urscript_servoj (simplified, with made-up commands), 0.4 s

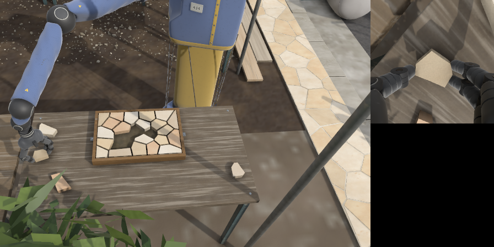R joints 89 47 -122 49 -64 20 -49, 876 -715 42, 0 0 -100, -83 56 0, 59, tips 0 -41 176, 15 41 178, -15 41 178. Torso joints 768. Base. Camera 1591 -15 1369, -62 -1 -79, -12 99 9
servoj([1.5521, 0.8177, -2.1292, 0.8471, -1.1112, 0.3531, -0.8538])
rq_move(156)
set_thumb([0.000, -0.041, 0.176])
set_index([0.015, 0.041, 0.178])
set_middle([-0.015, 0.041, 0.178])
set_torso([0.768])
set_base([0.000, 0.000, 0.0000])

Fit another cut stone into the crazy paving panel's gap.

servoj([1.6108, 0.9257, -2.0304, 1.1418, -1.1753, 0.2172, -0.5861])
rq_move(182)
set_thumb([0.000, -0.020, 0.171])
set_index([0.015, 0.024, 0.175])
set_middle([-0.015, 0.024, 0.175])
set_torso([0.770])
set_base([0.000, 0.000, 0.0003])
